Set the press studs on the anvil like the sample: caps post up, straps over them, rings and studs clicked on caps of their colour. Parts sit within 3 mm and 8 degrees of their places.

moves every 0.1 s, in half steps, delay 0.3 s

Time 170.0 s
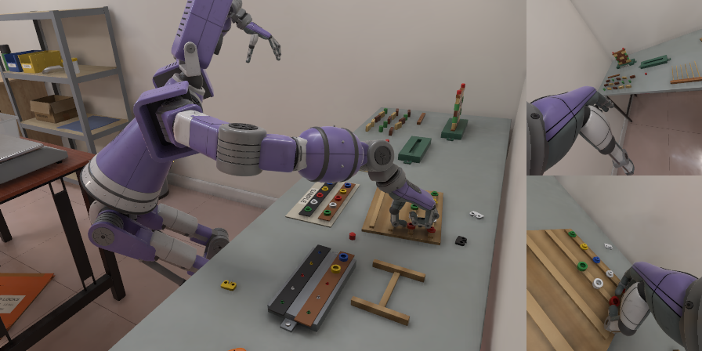C525 R575632447500600500599500488012t517528607i517566607m506543574r490540566e480569431 L492558639500600500401500487096t515512623i521394624m504394625r487393622e415553667

Rt500505500i500495501
hold
Ri501495500
Ri500499499
Rt501499499i501497498m500500499r500500499
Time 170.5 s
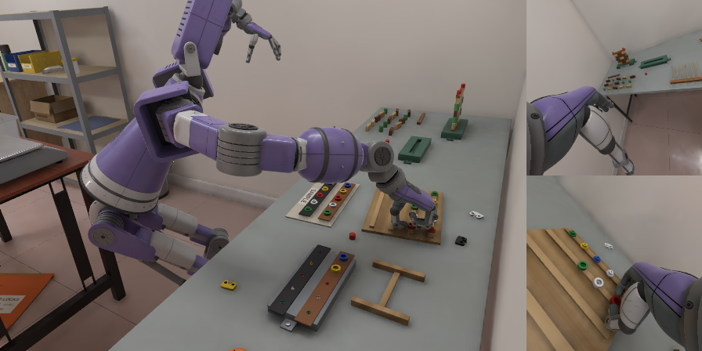C525 R575633447500600500599500488006t517532607i518563609m506543574r490540566e480569431 L492558639500600500401500487096t515512623i521394624m504394625r487393622e415553667

Rm500500497r500500497
Rt501501499i501496499
Rt500502499m500500497r500500497
Rt500503499m500500497r500500497
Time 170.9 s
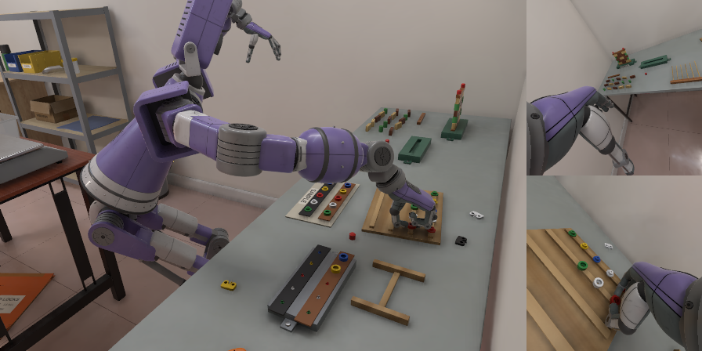C525 R575632447500600500599500488006t517531607i518562608m507543573r490540565e480569431 L492558639500600500401500487096t515512623i521394624m504394625r487393622e415553667

Ri500497499m500500497
R500498500r500501498
R500490500
R498478499
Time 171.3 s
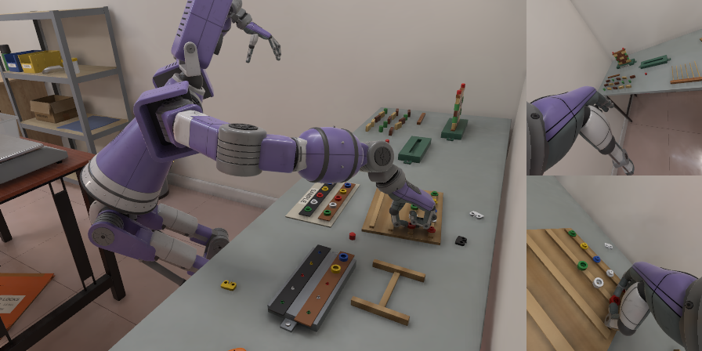C525 R575632447500600500599500488005t518532606i518561608m507543569r490540561e480569431 L492558639500600500401500487096t515512623i521394624m504394625r487393622e415553667

R489462491
R475454479
R452462460
R432476444
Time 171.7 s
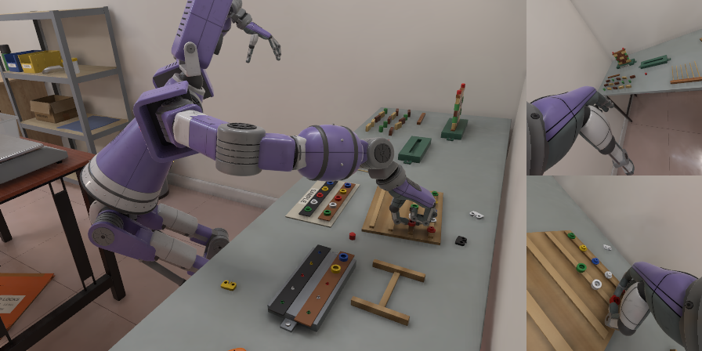C525 R574628446500600500599500488005t518532606i518561608m507543568r490541560e478568430 L492558639500600500401500487096t515512623i521394624m504394625r487393622e415553667

R416490429
R411498428
R411502428
R411502428
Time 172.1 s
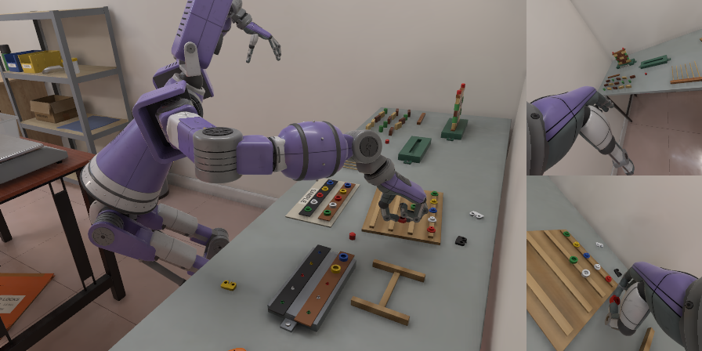C525 R562623436500600500599500488005t518532606i518561608m507543568r490541560e464570422 L492558639500600500401500487096t515512623i521394624m504394625r487393622e415553666

R408504426e407532487
R411502426e410534492
R414504428e418538499
R422502437
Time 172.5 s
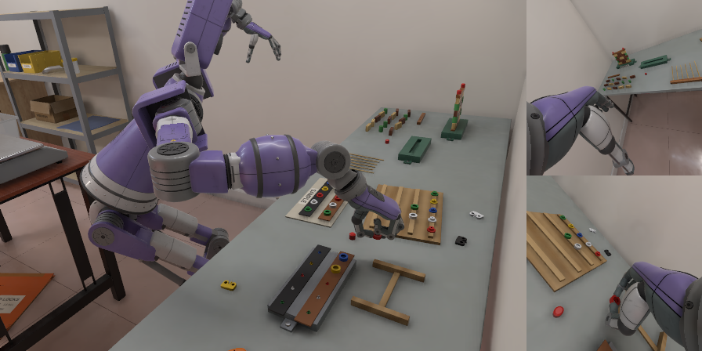C525 R546623423500600500599500488005t518532606i518561608m507543568r490541560e450573418 L492558639500600500401500487096t515512623i521394624m504394625r487393622e415553666

R431508445
R442510451
R455510460
R463510469
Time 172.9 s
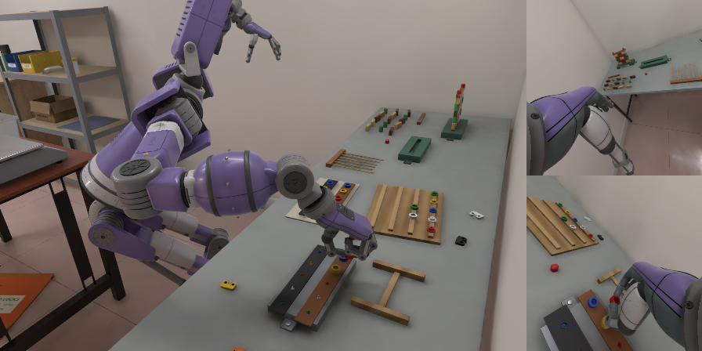C525 R527624408500600500599500488005t518532606i518561608m507543568r490541560e429581418 L492558639500600500401500487096t515512623i521394624m504394625r487393622e415553667

R474510478
R483508486
hold
hold
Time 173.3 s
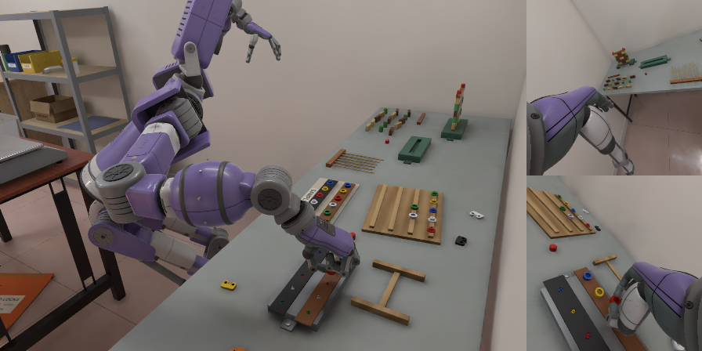C525 R519626401500600500599500488005t518532606i518561608m507543568r490541560e423583419 L492558639500600500401500487096t515512623i521394624m504394625r487393622e415553667

hold
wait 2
R500506500
R500512500
R500516500
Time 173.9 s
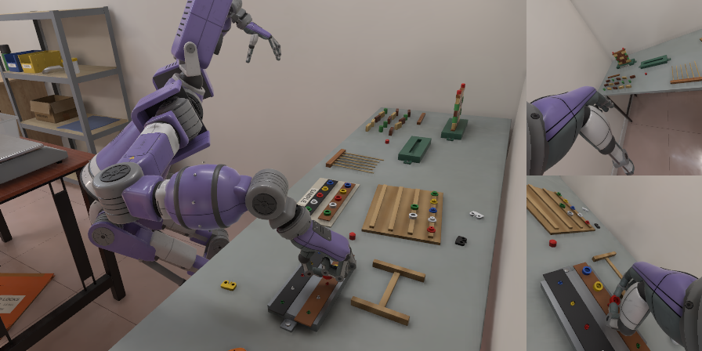C525 R518626400500600500599500488005t518532606i518561608m507543568r490541560e422583419 L492558639500600500401500487096t515512623i521394624m504394625r487393622e415553667

R500516500
R498514499
R500508500
R500504500t499501499m500501499
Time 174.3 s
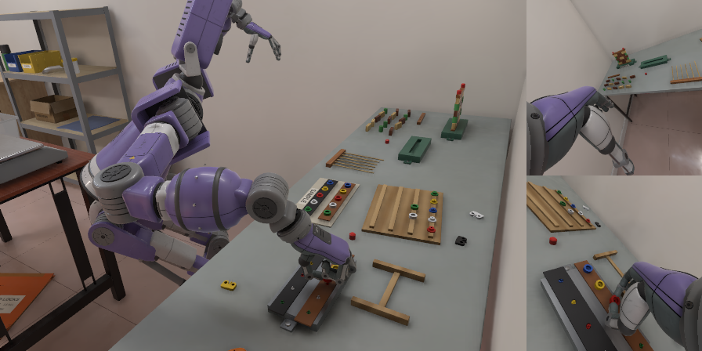C525 R518629400500600500599500488005t518532606i518561608m507543568r490541560e422583419 L492558639500600500401500487096t515512623i521394624m504394625r487393622e415553667

hold
hold
hold
hold
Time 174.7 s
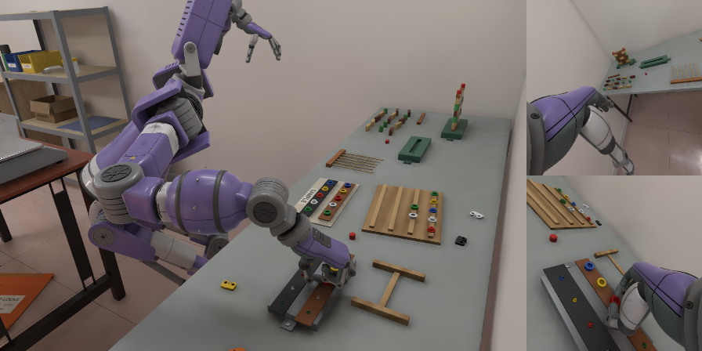C525 R518630400500600500599500488005t518532606i518561608m507544567r490541560e422583419 L492558639500600500401500487096t515512623i521394624m504394625r487393622e415553667

Ri501498499
Rt501500500i500499500
Rt500499500i500501500
Rt500498500i499502500
Rt500497500i500502499
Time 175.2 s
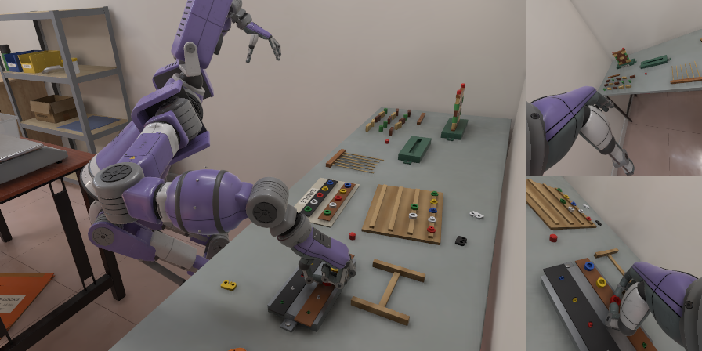C525 R518630400500600500599500488006t517532606i518561608m507544567r490541560e422583419 L492558639500600500401500487096t515512623i521394624m504394625r487393622e415553667

Rt500498500
Ri500502500m500500502r500500501
Rm500499504r500499503
Rm500499505r500499505
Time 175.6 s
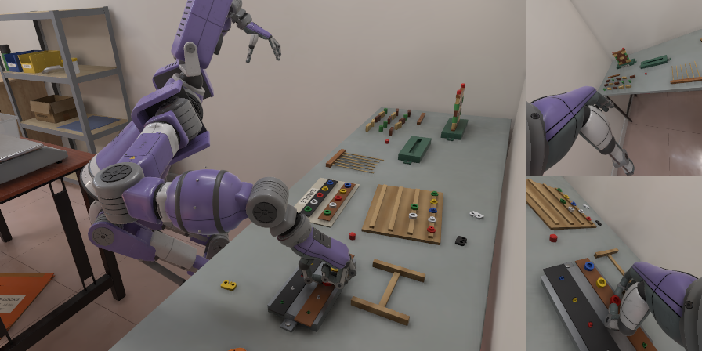C525 R518630400500600500599500488008t518530606i518563608m507544567r490541560e422583419 L492558639500600500401500487096t515512623i521394624m504394625r487393622e415553667

Rm500500504
R500494500m500500503r500500503
R500486500e499508502
R506476508t500499500i500501499
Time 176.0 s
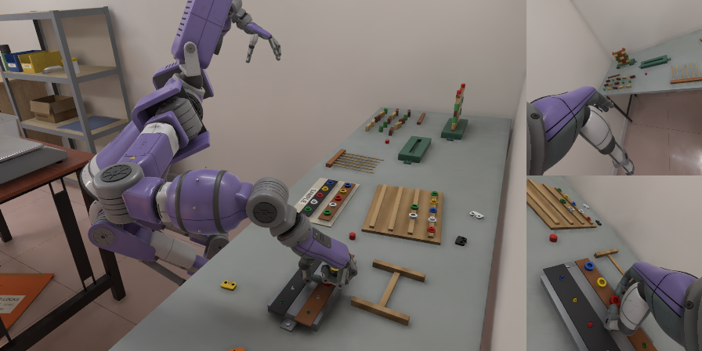C525 R518630400500600500599500488010t518529606i518565608m507543571r490541563e422583419 L492558639500600500401500487096t515512623i521394624m504394625r487393622e415553667

R519464518m500500501
R539464535i500501500
R559476552
R571490565
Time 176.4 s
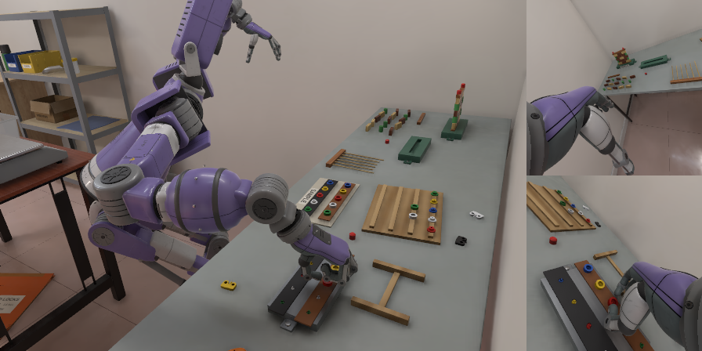C525 R519627401500600500599500488011t518529606i518565608m507543574r490541566e423583419 L492558639500600500401500487096t515512623i521394624m504394625r487393622e415553666

R580498572
R583500575
R583500575
R583500575
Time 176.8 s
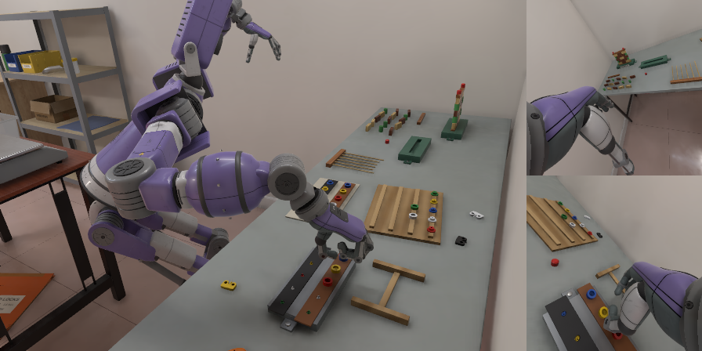C525 R529623410500600500599500488012t518528606i518566608m507543574r490541566e431580418 L492558639500600500401500487096t515512623i521394624m504394625r487393622e415553666

R582500574
R582500574
R582500574
R579500574e588474532
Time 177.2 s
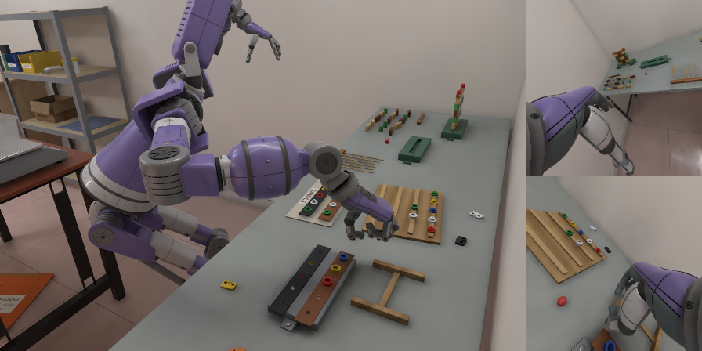C525 R546623426499600500599501488012t518528606i518566608m507543574r490541566e448574418 L492558639500600500401500487096t515512623i521394624m504394625r487393622e415553666

R576500568e581474537
R570502563e576478537
R559508554
R549508544
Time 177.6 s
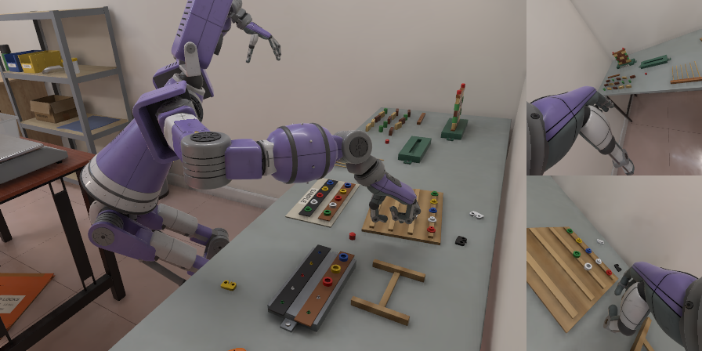C525 R565623442499600500599501488012t518528606i518566608m507543574r490541566e471567425 L492558639500600500401500487096t515512623i521394624m504394625r487393622e415553667

R539508535
R526512525
R520508517
R511506509
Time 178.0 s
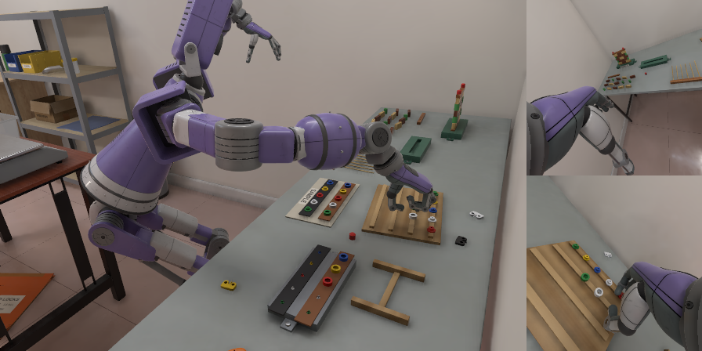C525 R575624452499600500599501488012t518528606i518566608m507543574r490541566e480566431 L492558639500600500401500487096t515512623i521394624m504394625r487393622e415553666

R505502504
hold
hold
hold
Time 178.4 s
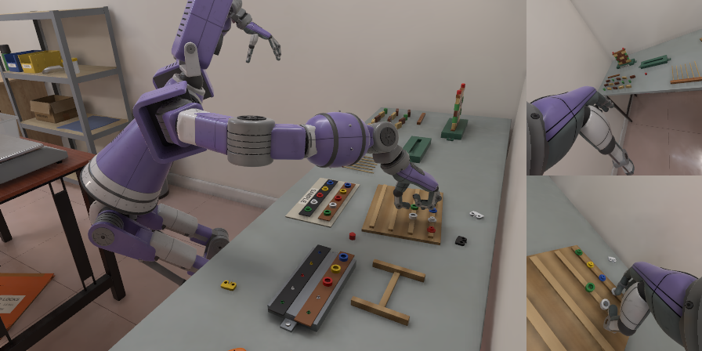C525 R580626456500600500599500488012t518528606i518566608m507543574r490541566e485566435 L492558639500600500401500487096t515512623i521394624m504394625r487393622e415553666

hold
R500508503
R501516508
R501524508
R502526507
R500522503
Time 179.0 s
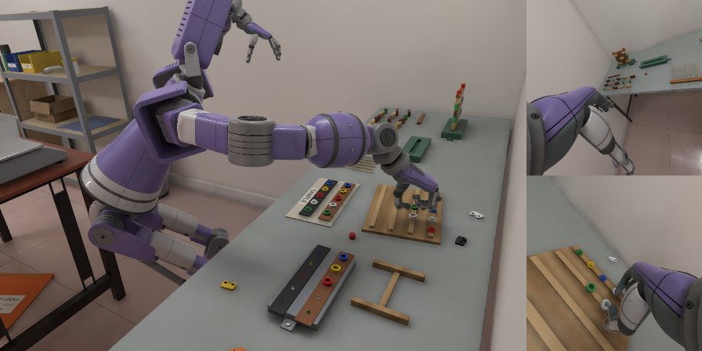C525 R580627457500600500599500488012t518528606i518566608m507543574r490541566e485567435 L492558639500600500401500487096t515512623i521394624m504394625r487393622e415553666

R500516500
R500510500
R500508500
hold
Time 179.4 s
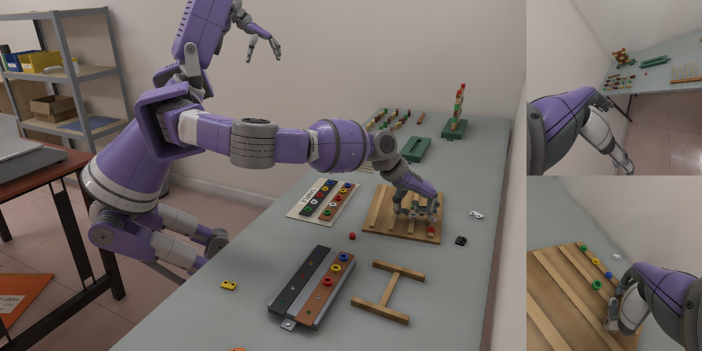C525 R580631458500600500599500488012t518528606i518566608m507543574r490541566e486568436 L492558639500600500401500487096t515512623i521394624m504394625r487393622e415553666

hold
Rt500503501i500497500
Rt499505501i500495500
Rt500504500i501495500
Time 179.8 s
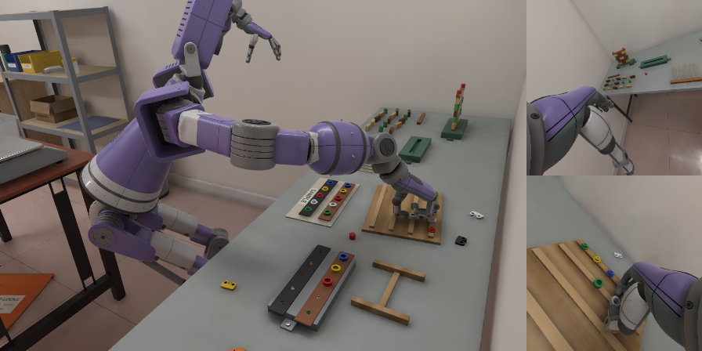C525 R580632458500600500599500488012t518528606i518566608m507543574r490541566e486569436 L492558639500600500401500487096t515512623i521394624m504394625r487393622e415553666

Rt500503500i501495500
Rt500498499i500499499
Rt500500498i500498498m500500498r500500498
Rm500500497r500500497
Rt500503499i500497499m500500497
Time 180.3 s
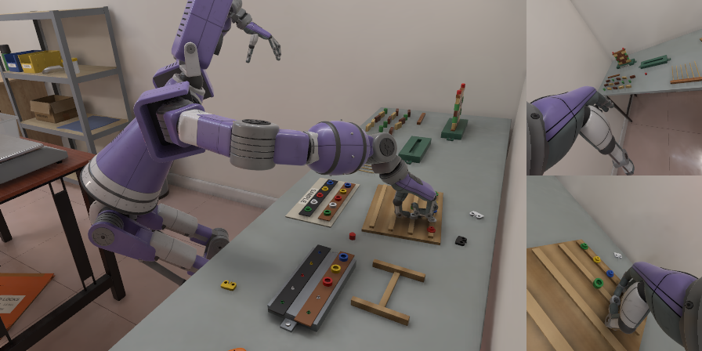C525 R580632458500600500599500488006t518532607i518561609m507543574r490541566e486569436 L492558639500600500401500487096t515512623i521394624m504394625r487393622e415553666

Rm500500497r500500497
Rm500500497r500500497
Rm500500497
R500498500r500501498
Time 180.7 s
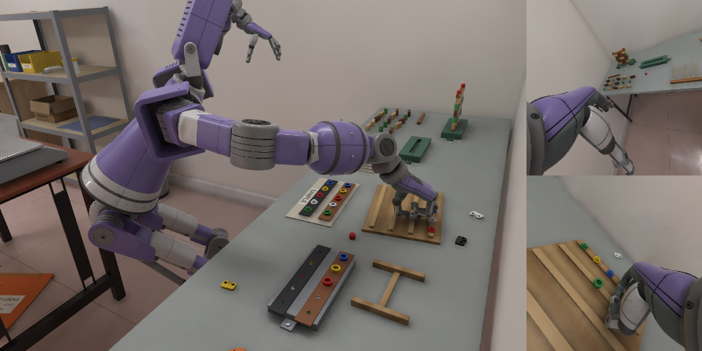C525 R580632458500600500599500488006t517531606i518561607m507543571r490541563e486569436 L492558639500600500401500487096t515512623i521394624m504394625r487393622e415553666

R500490500
R498478499
R489464491e483480489
R478456479
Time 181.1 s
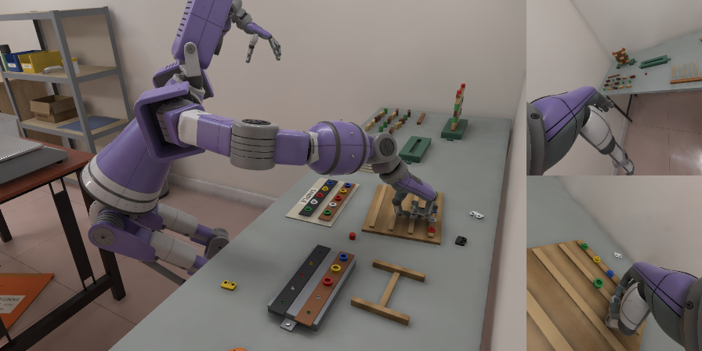C525 R580632458500600500599500488005t517532606i518561608m507543568r490541560e486569436 L492558639500600500401500487096t515512623i521394624m504394625r487393622e415553666

R459462458
R439476439
R427490426
R421496423
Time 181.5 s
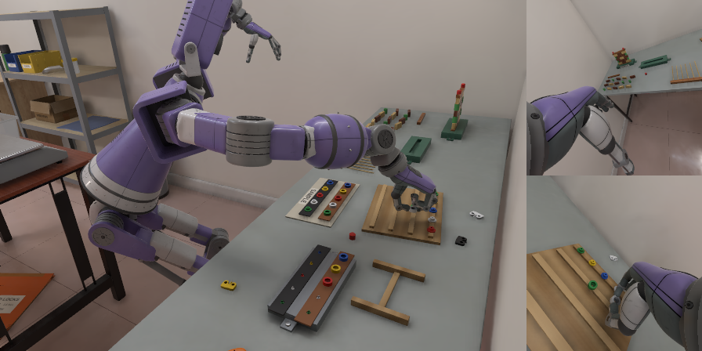C525 R578626456500600500599500488005t517532606i518561608m507543568r490542559e483566433 L492558639500600500401500487096t515512623i521394624m504394625r487393622e415553666

R419502422
R420502421
R420502421
R419502419
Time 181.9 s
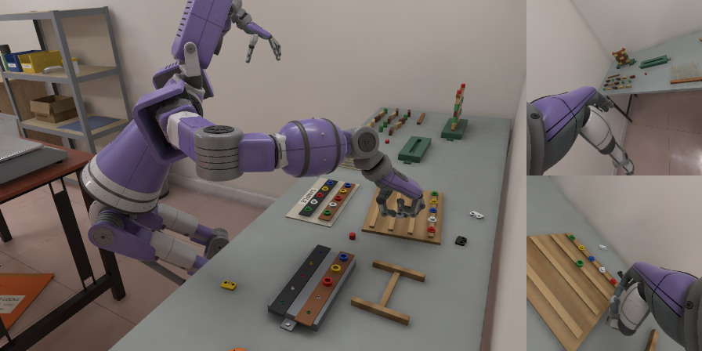C525 R562623440500600500599500488005t517532606i518561608m507543568r490542559e463570422 L492558639500600500401500487096t515512623i521394624m504394625r487393622e415553666

R419502422
R419502419e419534495
R420502421
R421502423
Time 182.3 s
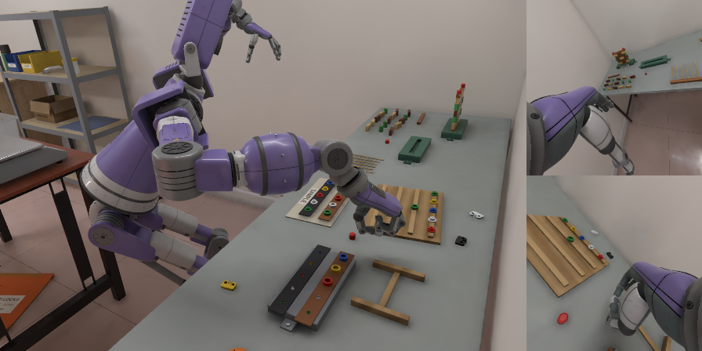C525 R546623424500600500599500488005t517532606i518561608m507543568r490542559e445575418 L492558639500600500401500487096t515512623i521394624m504394625r487393622e415553666

R424502426
R428502430
R439506439e457522508
R447510448
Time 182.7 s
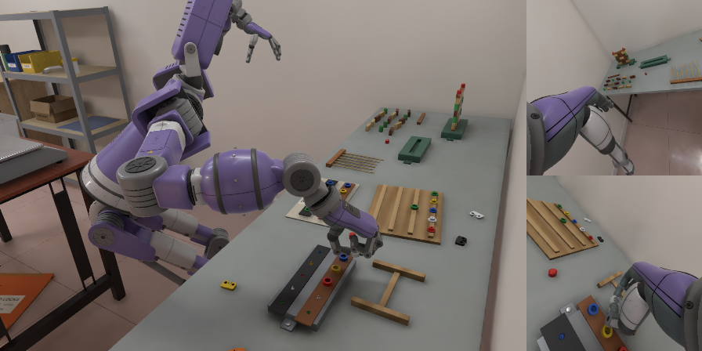C525 R531623410500600500599500488005t517532606i518561608m507543568r490542559e433580418 L492558639500600500401500487096t515512623i521394624m504394625r487393622e415553666

R459510458
R466512466
R477510478
R486506486
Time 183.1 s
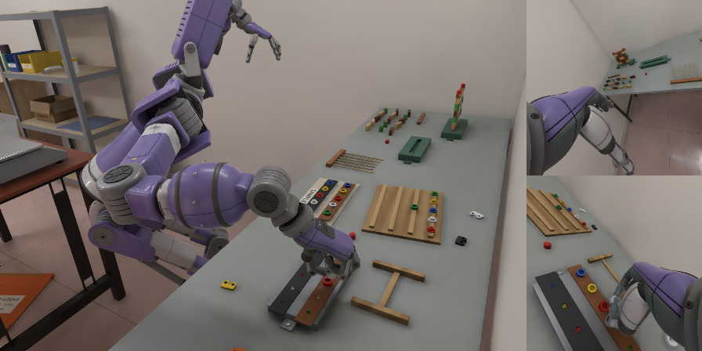C525 R517625396500600500599500488005t517532606i518561608m507543568r490542559e422584419 L492558639500600500401500487096t515512623i521394624m504394625r487393622e415553666

R494504492
hold
hold
hold
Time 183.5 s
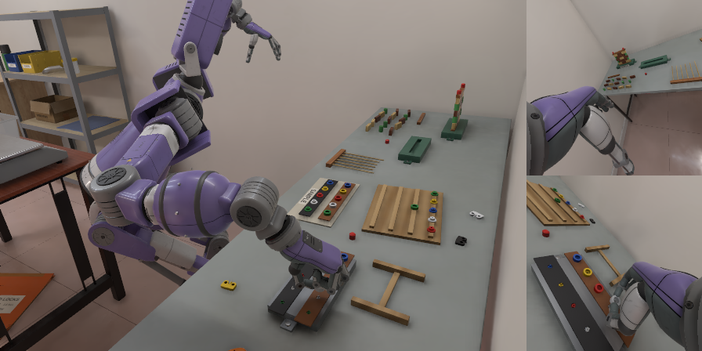C525 R513626391500600500599500488005t517532606i518561608m507543568r490542559e420585420 L492558639500600500401500487096t515512623i521394624m504394625r487393622e415553666

hold
R500504503
R500510503
R499516502
R500516500
R500514500
